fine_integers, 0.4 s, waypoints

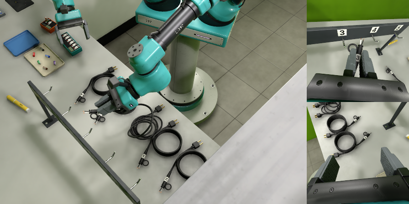R 568 -299 178, 59 53 -61, 72 -68 11, 94. L 854 -14 261, 65 -64 -41, -70 -71 0, 12. Camera 1260 330 1067, -50 -22 -84, -38 92 -1
56790,-29883,17804,-23622,-10959,-12326,9400,85358,-1382,26071,21597,-8913,14012,1199

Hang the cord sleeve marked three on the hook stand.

56795,-29886,17803,-23625,-10956,-12327,9400,87034,-882,24753,21591,-8926,14004,0
